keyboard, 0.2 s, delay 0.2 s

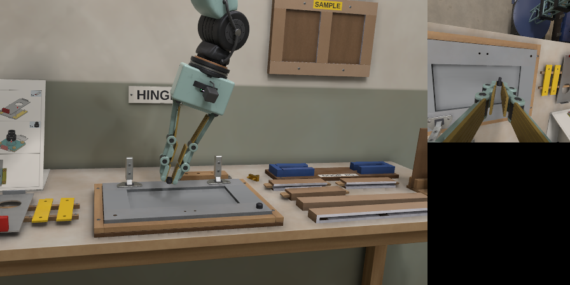R -84 285 963, -30 95 -3, -94 -30 -16, 13. Camera 377, 1 21 98, 100 -5 0

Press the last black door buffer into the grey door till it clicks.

> a14 r3 s21 i8 q5 j8 x13
